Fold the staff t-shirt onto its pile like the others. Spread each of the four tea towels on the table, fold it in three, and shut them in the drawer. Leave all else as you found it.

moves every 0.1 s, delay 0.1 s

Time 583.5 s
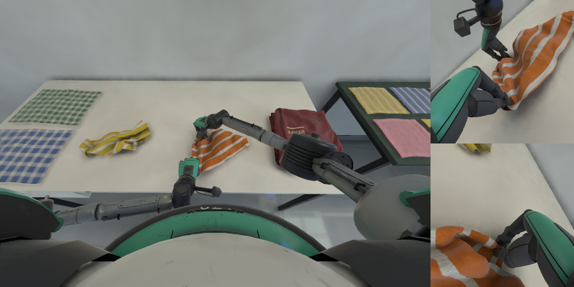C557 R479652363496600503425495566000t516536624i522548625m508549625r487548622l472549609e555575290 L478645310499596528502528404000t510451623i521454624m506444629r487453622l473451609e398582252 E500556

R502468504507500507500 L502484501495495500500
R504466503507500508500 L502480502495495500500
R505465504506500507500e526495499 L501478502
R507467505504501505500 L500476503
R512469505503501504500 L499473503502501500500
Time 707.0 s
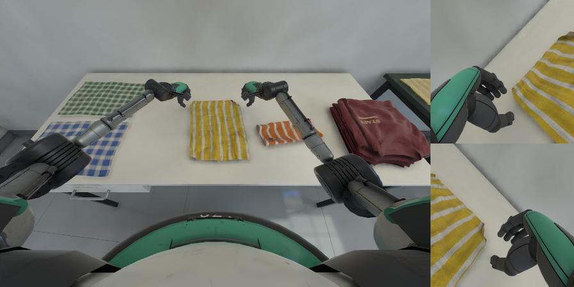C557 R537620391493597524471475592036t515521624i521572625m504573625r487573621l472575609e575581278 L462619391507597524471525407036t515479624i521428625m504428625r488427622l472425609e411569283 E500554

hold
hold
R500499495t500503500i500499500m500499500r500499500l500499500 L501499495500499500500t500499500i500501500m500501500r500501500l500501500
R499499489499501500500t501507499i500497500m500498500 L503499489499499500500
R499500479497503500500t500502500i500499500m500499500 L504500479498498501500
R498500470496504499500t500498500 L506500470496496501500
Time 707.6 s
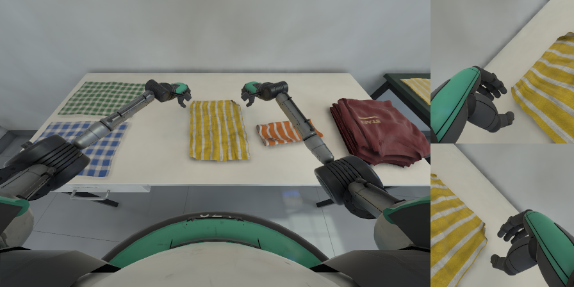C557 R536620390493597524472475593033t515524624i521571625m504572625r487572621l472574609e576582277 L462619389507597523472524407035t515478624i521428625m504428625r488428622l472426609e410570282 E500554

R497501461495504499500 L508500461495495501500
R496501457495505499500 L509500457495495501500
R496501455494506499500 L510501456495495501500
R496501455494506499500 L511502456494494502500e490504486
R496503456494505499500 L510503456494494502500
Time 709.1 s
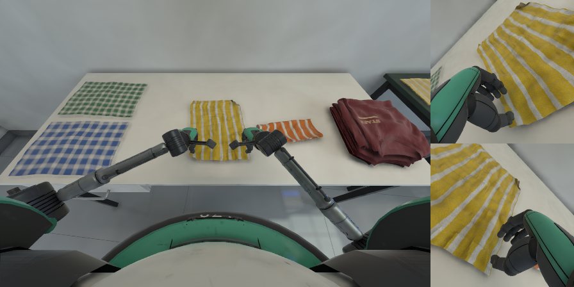C557 R532633330500600503491497600034t515522624i521571625m504572625r487572621l472574609e585594236 L476632331500600503495503400034t515478624i521429625m504429625r488428622l472426609e401582259 E500554

hold
hold
hold
R501505500 L499504500
R501510499 L499510500
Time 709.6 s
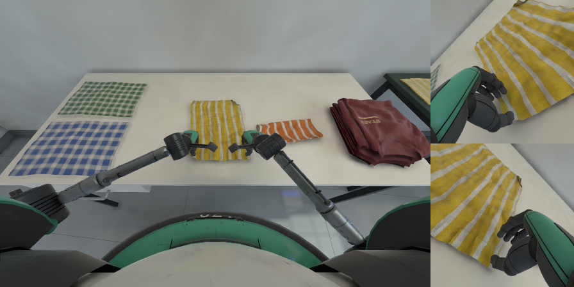C557 R532634329500600502492498600034t515522624i521571625m504572625r487572621l472574609e585595236 L476633330500600503495503400034t515478624i521429625m504429625r488428622l472426609e401582259 E500554

R500513499 L499513499
R500512499 L499512500
R500508500 L499508500
hold
hold
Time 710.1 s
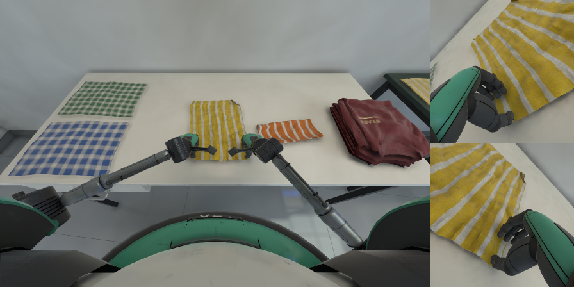C557 R532639329500600502492498600034t515522624i521571625m504572625r487572621l472574609e585595235 L476638330500600503495503400034t515478624i521429625m504429625r488428622l472426609e402583258 E500554

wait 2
R500502500 L500502500
R500506500 L500505500
R500508500 L500508500
R500507500 L500507500
L500504500
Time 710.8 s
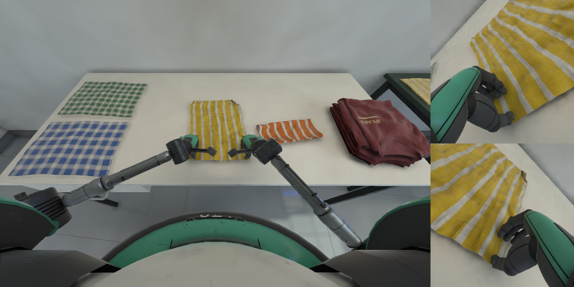C557 R532642329500600502492498600034t515522624i521571625m504572625r487572621l472574609e584595234 L476641330500600503495503400034t515478624i521429625m504429625r488428622l472426609e402583257 E500554

hold
hold
Rt500504500i500496500m500495500r500495500l500495500 Lt500495500i500505500m500504500r500505500l500505500
hold
Rt500504500i500496500m500495500r500495500l500495500 Li500506500m500504500r500505500l500505500
Rt500504500i500496500m500495500r500495500l500495500 Lt500496500i500506500m500504500r500505500l500505500
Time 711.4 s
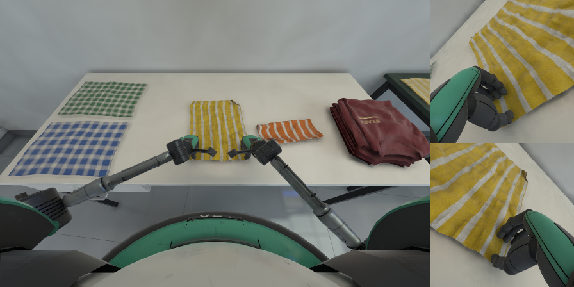C557 R532642329500600502492498600028t515525624i521568625m504568625r487568621l472570609e584595234 L476641330500600502495502400028t515475624i521432626m504432625r488432622l472430609e402583257 E500554

Rt500504500i500496500m500495500r500495500l500494500 Lt500496500i500506500m500504500r500505500l500505500
Rt500504500i500496500m500495500r500495500l501494500 Lt500496500i500506500m500504500r500505500l500505500
Rt500504500i500495500m500495500r500495500l501494500 Lt500495500i500506500m500504500r500505500l500505500
Rt500504500i500495500m500495500r500495500l500494500 Lt500495500i500506500m500504501r500505500l500505500
Rt500504500i500495500m500495500r500495500l500495500 Lt500495500i500506500m500504501r500506500l500505500
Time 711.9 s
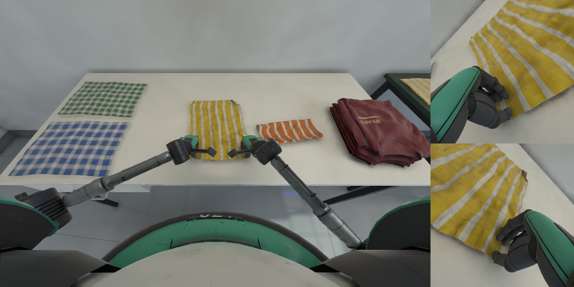C557 R532642329500600502492498600015t515531624i521561625m504560626r487560621l473561609e584595234 L476641330500600502495502400014t515469624i521442626m504438625r488440622l472438609e402583257 E500554

Rt500504500i500495500m500494500r500495500l500494500 Lt500495500i500506500m500505500r500506500l500505500
Rt500504500i500495500m500494500r500495500l500494500 Lt500495500i500507499m500506499r500506500l500505500
Rt500505500i500495500m500494500r500495500l500494500 Lt500494500i500507499m500506500r500506500l500505500
Rt500505500i500495500m500494500r500495500l500494500 Lt500494500i500506498m500505500r500506500l500505500
Rt500505500i500495500m500494500r500495500 Lt500492499m500505500r500505499l500506500
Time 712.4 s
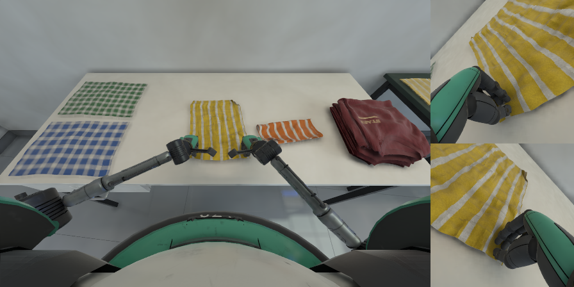C557 R532642329500600502492498600002t515536624i521555626m504552626r487553622l472553610e584595234 L476641330500600503495503400003t515465625i521448626m504445625r488448622l472445609e402583257 E500554

Rt499505500i500494499r500495500 Lt500497499i500503500m500506500
Rt499505500i500494498m500498499 Lm500506500
Rt500506499 Lt502481494i499508497m500503498
Rt500507499 Lt503468487i498515493m501505495
Rt501509497i499496499m500497499 L500502499t505459480i497520490m501507494
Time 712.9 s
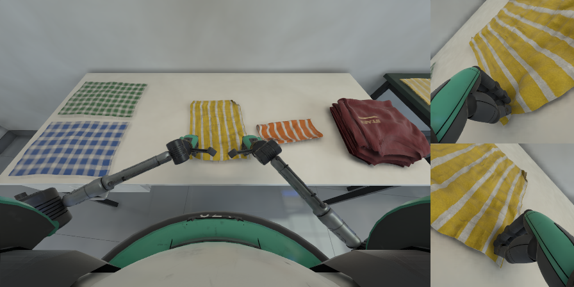C557 R532642329500600502492498600000t515540625i522550625m504547626r487547622l472549610e584595234 L476641330500600503495503400000t514463625i521450625m504451626r488453621l472451609e402583257 E500554

Rt502522491i498489496m501494497 Li497521490
Rt504533483i497481492m501490495 Lt506464481
Rt505534481i497479490m501490494
hold
R499500500t505532482
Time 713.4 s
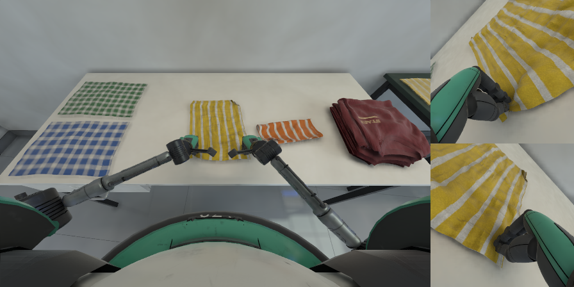C557 R532642329500600502492498600000t514545624i522550625m505547626r487547622l472549610e584595234 L476641330500600503495503400000t513459624i522451625m504449625r488453621l472451609e402583257 E500554

hold
hold
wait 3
R500497501e503498503
R500494501
R500492501
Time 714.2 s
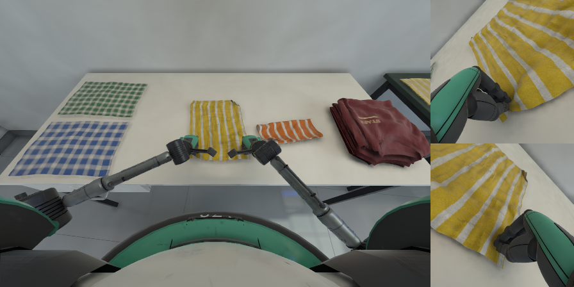C557 R532641329500600502492498600000t514546623i522550626m503546625r487547622l472549610e585595235 L476641330500600503495503400000t513459624i522451625m504449625r488453621l472451609e402583257 E500554

R500493500
hold
R500498501t501497501i499500500m501504500r500504500l500504500
Rt501496501i500501500m500504500
Rt500496500m500504500
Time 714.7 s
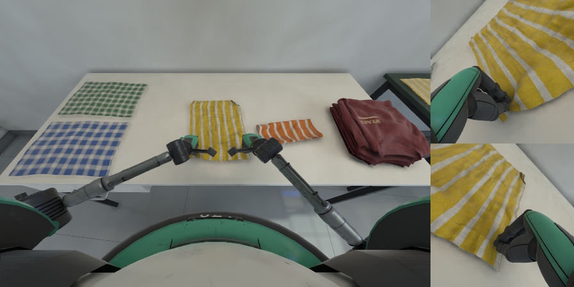C557 R532639330500600502492498600000t514544624i521552626m504548625r487548622l472550609e585595236 L476641330500600503495503400000t513459624i522451625m504449625r488453621l472451609e402583257 E500554

Rt500500499r500502500l500502500
Rt500496500i501506502m500506501r500506501l499506500
Rt501487501i501516502m500512501r500511500l499513501
Rt501480500i502522501m500516500r500520500l499518500
Ri500517500l501513500
